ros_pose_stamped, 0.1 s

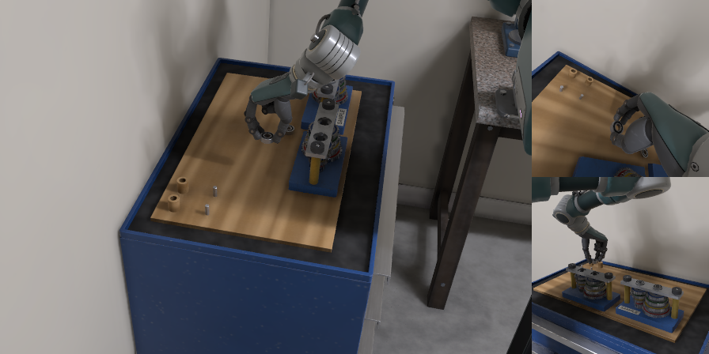R 521 -65 113, 2 1 -100, 98 -22 1, 21, tips 15 29 124, 24 64 125, 6 65 126, -10 41 57, -21 41 52. Base. Camera 334 950 831, 14 -77 -62, -98 -21 3
pose: {position: {x: 0.5209, y: -0.0648, z: 0.1135}, orientation: {x: 0.781, y: 0.624, z: 0.009, w: 0.002}}
gripper: {position: 0.0210}
thumb: {thumb_x: 0.0154, thumb_y: 0.0289, thumb_z: 0.1244}
index: {index_x: 0.0239, index_y: 0.0644, index_z: 0.1251}
middle: {middle_x: 0.0058, middle_y: 0.0654, middle_z: 0.1255}
ring: {ring_x: -0.0099, ring_y: 0.0413, ring_z: 0.0570}
little: {little_x: -0.0214, little_y: 0.0408, little_z: 0.0518}
base: {forward: 0.0000, left: 0.0000, turn_left: 0.000}

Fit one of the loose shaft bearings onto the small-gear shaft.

pose: {position: {x: 0.4707, y: -0.0845, z: 0.1339}, orientation: {x: 0.792, y: 0.611, z: 0.004, w: 0.000}}
gripper: {position: 0.0065}
thumb: {thumb_x: 0.0163, thumb_y: 0.0416, thumb_z: 0.1213}
index: {index_x: 0.0230, index_y: 0.0593, index_z: 0.1239}
middle: {middle_x: 0.0057, middle_y: 0.0593, middle_z: 0.1234}
ring: {ring_x: -0.0100, ring_y: 0.0415, ring_z: 0.0569}
little: {little_x: -0.0213, little_y: 0.0414, little_z: 0.0512}
